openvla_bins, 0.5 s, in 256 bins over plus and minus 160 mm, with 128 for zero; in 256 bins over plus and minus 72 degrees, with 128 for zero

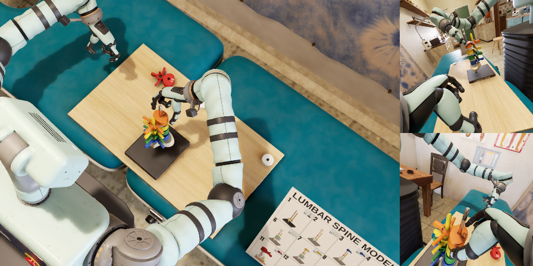R -101 -53 1518, -35 67 66, -76 -61 22, 35, tips 12 6 105, 12 72 105, 5 36 58. L -290 -222 1642, -21 71 68, -91 -40 13, 30, tips 13 -10 91, 13 -69 91, 5 -36 63. Camera 2339, 4 -38 -92

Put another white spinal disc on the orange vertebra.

149 100 121 128 128 128 116 128 128 128 128 128 128 128 128 130 128 128 128 128 128 128 97 128 128 128 128 128 128 128 128 128
